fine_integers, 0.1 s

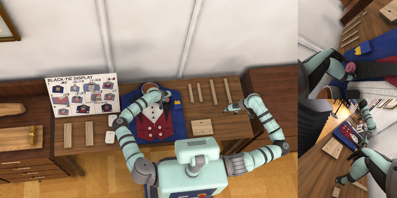R 400 -338 999, -1 0 -100, 21 98 0, 40, tips 13 3 104, 12 76 105, 6 36 63. L 564 20 910, 0 -5 -100, -50 86 -4, 20, tips 13 -17 105, 13 -62 106, 6 -37 56. Base. Camera -230 284 2761, 40 -7 -91, -11 -99 3
39967,-33845,99925,-3231,-31179,1,4046,1263,288,10440,1211,7574,10516,553,3614,6261,56378,1961,90962,8131,-30194,737,2043,1306,-1665,10470,1286,-6224,10552,565,-3712,5593,0,0,0

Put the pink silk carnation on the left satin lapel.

39981,-33854,99917,-3231,-31179,7,4059,1267,281,10439,1214,7635,10536,556,3616,6183,56377,1959,90957,8131,-30192,739,2554,1289,-1239,10471,1288,-6490,10551,565,-3712,5793,0,3,0
